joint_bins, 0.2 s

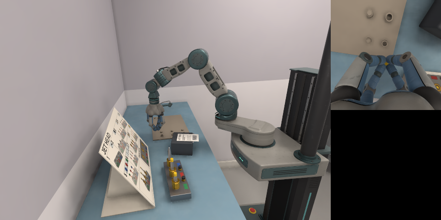R joints 44 -25 25 101 0 54 -77, 556 -245 77, 1 0 -100, 53 85 0, 7, tips 0 -12 157, 13 0 157, 0 14 157, -13 0 157. Torso joints 593. Base. Camera 521 764 568, -2 -94 -35, -100 5 -6

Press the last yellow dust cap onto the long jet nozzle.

128 118 109 124 128 150 139 0 128 128 128 128 128 128 128 128 128 128 128 128 129 128 128 128
